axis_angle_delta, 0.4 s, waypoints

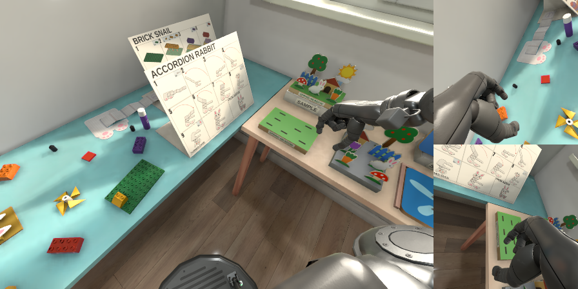R 300 -438 934, 0 1 -100, 100 0 0, 28, tips 15 17 124, 15 76 125, 6 44 74, -10 40 66, -21 39 60. L 519 330 942, 0 0 -100, -98 18 0, 28, tips 15 -17 124, 15 -77 125, 6 -43 74, -10 -40 66, -22 -39 60. Base. Camera 140 -32 1269, 56 -28 -78, -38 -92 6

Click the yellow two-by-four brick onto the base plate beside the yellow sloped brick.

right position: 0.0 0.0 0.0; rotation: -0.23 0.97 -0.11 0.1; thumb: 0.0 0.0 0.0; index: 0.0 0.1 0.0; middle: 0.0 0.0 0.0; ring: 0.0 0.0 0.0; little: 0.0 0.0 0.0
left position: -0.9 9.9 -4.2; rotation: -0.02 0.00 -1.00 2.7; gripper: 2.8; thumb: 0.0 0.0 0.0; index: 0.0 0.0 0.0; middle: 0.0 0.0 0.0; ring: 0.0 0.0 -0.1; little: 0.0 0.0 0.0
base: 0.0 0.0 0.0
